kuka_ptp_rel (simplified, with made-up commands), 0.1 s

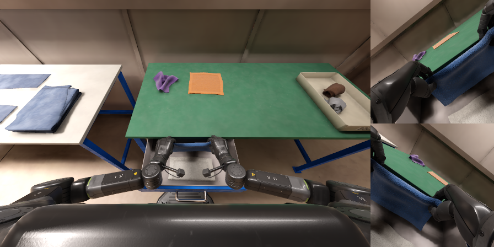R joints 19 51 -78 124 -42 -62 96, 353 -133 809, 48 14 -87, 86 10 49, 0, tips 16 46 121, 19 61 126, 3 60 125, -12 54 122, -28 56 109. L joints 20 39 -79 121 -40 -68 89, 352 68 806, 47 -14 -87, -87 11 -49, 0, tips 16 -44 122, 24 -60 126, 3 -57 126, -12 -50 122, -27 -52 110. Torso joints 333. Base. Head 0 54. Camera 70 -1 1414, 57 0 -82, 0 -100 0

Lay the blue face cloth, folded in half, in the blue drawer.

R: PTP_REL {A1 -0.31, A2 -0.02, A3 -0.08, A4 -0.10, A5 -0.45, A6 -0.02, A7 0.22}
L: PTP_REL {A1 -0.24, A2 -0.07, A3 -0.08, A4 -0.17, A5 -0.35, A6 0.03, A7 0.17}
